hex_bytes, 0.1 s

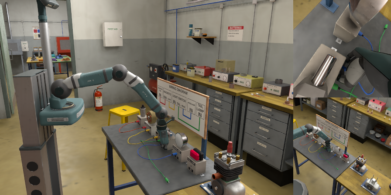R 103 714 1414, -10 80 59, 18 60 -78, 3, tips 15 34 106, 18 59 109, 6 45 63. Base. Camera 1521, 0 27 96, 100 0 0

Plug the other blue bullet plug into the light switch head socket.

7DD7E2785800800800D1F8067C27FB7F984E8018007FA826800800800
